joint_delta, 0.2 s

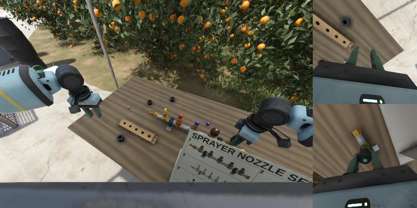R joints 98 78 -93 125 81 -81 4, 362 -368 114, 1 0 -100, -69 72 -1, 34. L joints 107 57 -93 107 89 -88 49, 466 300 169, 0 0 -100, 1 100 0, 34. Torso joints 473. Base. Camera 148 0 574, 69 0 -72, 0 -100 0

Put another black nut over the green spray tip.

R481498519493503498774490 L500499500499500500500500 B500500500
